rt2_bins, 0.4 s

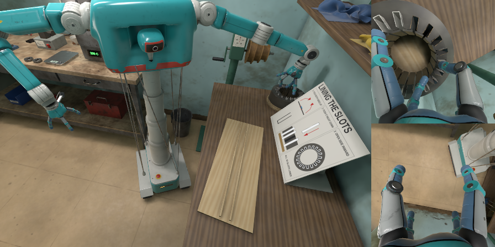R 102 -485 918, -25 2 -97, 87 45 -21, 126, tips 0 -73 123, 72 0 123, 0 72 123, -72 0 123. L 186 780 1004, -7 -25 -97, -11 -96 25, 33, tips 0 23 123, 96 0 108, 0 -24 123, -96 0 108. Base. Camera 933 -71 1605, -67 21 -71, 26 96 3

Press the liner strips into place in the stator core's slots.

0 128 128 128 128 128 128 0 128 128 128 128 128 128 128 128 128 128 128 128 124 127 127 128 128 128 188 128 128 128 128 128 128 128 128 128 128 128 128 128 128 128
